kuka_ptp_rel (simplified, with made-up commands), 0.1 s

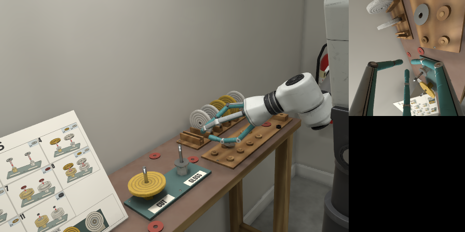R joints 42 48 -110 131 -37 -72 -26, 426 -18 102, 81 33 -48, -56 69 -46, 28, tips 0 -20 200, 18 10 199, -17 10 200. Torso joints 483. Base. Camera -158 565 515, 72 -57 -39, -65 -75 -10

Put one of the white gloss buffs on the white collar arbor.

PTP_REL {A1 1.01, A2 1.35, A3 3.34, A4 1.40, A5 7.23, A6 -1.22, A7 3.52}
GRIP(27.9)
